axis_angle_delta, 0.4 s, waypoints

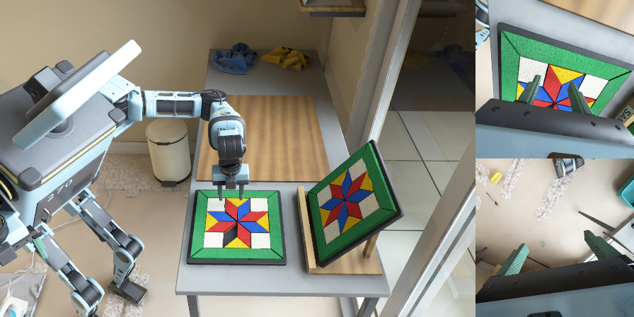R 332 -318 251, 0 0 -100, 20 98 0, 110. L 527 254 59, 0 0 -100, 84 54 0, 54. Base. Camera 977 -474 988, -38 64 -67, 86 51 0

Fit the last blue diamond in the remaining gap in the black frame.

right position: 0.0 0.0 0.0
left position: -7.9 13.7 -0.2; rotation: -0.02 0.00 1.00 15.5
base: 0.0 0.0 0.0
